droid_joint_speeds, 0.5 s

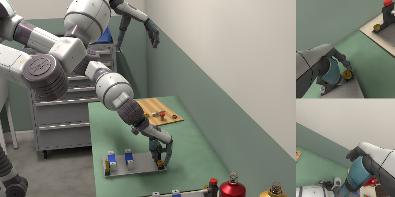R joints 88 37 -50 110 54 -105 54, 700 -123 523, 0 0 -100, 100 0 0, 119, tips 21 -14 152, 30 130 154, 6 130 155. L joints 77 -4 -90 58 30 -71 83, 787 -227 49, 0 1 -100, -99 -15 0, 0, tips 4 -44 153, 40 -72 156, 9 -56 87. Torso joints 545. Camera 699 -1644 892, 3 93 -37, 100 -3 -2

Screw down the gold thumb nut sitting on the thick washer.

[0.00, 0.00, 0.00, 0.00, 0.00, 0.00, 0.00, 0.00, 0.000, 0.000, 0.000, 0.000, 0.000, 0.000, 0.000, 0.000, 0.000, 0.00, 0.00, 0.00, 0.00, 0.00, 0.00, 0.00, 0.85, 0.038, 0.023, 0.001, -0.037, -0.022, 0.000, 0.000, 0.000, 0.000, 0.000]
